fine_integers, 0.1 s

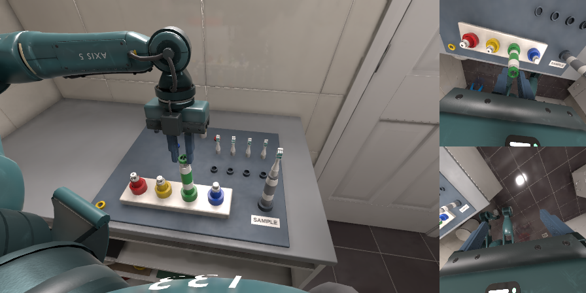R 395 -271 341, 0 0 -100, 0 -100 0, 110. L 333 257 179, -14 -6 -99, 34 -94 1, 21. Base. Head 29 42. Camera 103 40 485, 65 36 -67, 48 -88 0
39474,-27124,34104,31415,0,0,11000,33324,25686,17892,30549,5307,-2290,2127,0,0,0,5001,7359

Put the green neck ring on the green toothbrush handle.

39478,-27128,34099,31416,0,0,11000,33310,25672,17035,30540,5302,-2268,0,-17,14,2,4982,7356
